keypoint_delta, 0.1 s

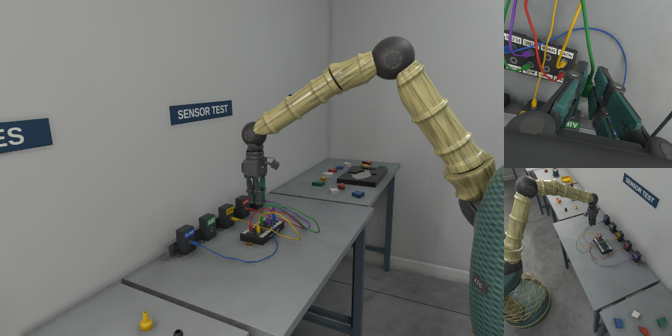R 1 392 1183, 0 100 0, -52 0 -86, 13. Base. Camera 590, -1 23 97, 100 4 0

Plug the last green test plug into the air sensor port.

R464536515491500490505500512 B500500500
